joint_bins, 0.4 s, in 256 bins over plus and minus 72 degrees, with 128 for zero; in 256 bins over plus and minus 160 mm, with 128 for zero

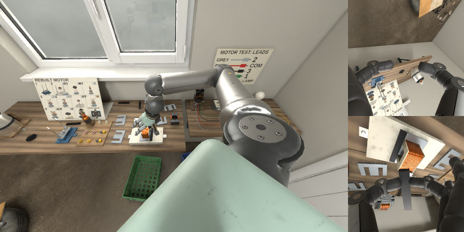R joints 75 57 -78 128 -84 -27 83, 491 -232 143, 38 4 -93, 24 96 14, 10, tips 0 -16 128, 23 78 145, 0 12 130, -23 79 145. L joints 100 83 -104 128 -70 -39 8, 515 448 197, 58 28 -77, 34 77 54, 38, tips 0 29 129, 23 -103 129, 0 -27 131, -23 -101 131. Torso joints 732. Base. Head -45 49. Camera 110 -55 676, 47 -47 -75, -71 -71 0

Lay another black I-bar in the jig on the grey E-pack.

151 99 100 101 131 155 168 0 128 128 128 128 128 128 128 128 128 128 128 128 128 128 128 128 128 128 128 78 128 128 128 128 128 128 128 128 128 128 128 128 127 128 128 128 128 128
